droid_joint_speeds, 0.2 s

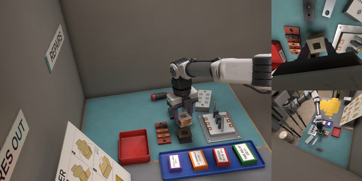R joints -40 113 105 111 -108 -69 -172, 697 -105 47, 0 -1 -100, -95 -31 0, 50. Torso joints 624. Base. Camera 846 821 785, 2 -85 -53, -99 6 -13

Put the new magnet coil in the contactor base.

[-0.37, -0.06, -0.75, 0.30, -0.07, -0.58, 0.07, 0.59, 0.005, 0.000, 0.000, 0.00]
